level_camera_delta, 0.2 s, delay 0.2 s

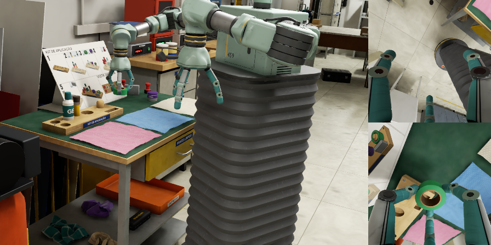R -255 481 1904, 0 100 0, 91 0 -42, 53, tips 0 -33 146, 31 18 146, -30 18 146. L 40 317 1208, 0 100 0, -55 0 84, 142, tips 0 82 147, 71 -41 147, -71 -41 147. Base. Camera 1382, 2 31 95, 100 -6 0

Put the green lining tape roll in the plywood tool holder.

R443496462500496500485t500511496i486492495m514492495 L500500500 B500500500
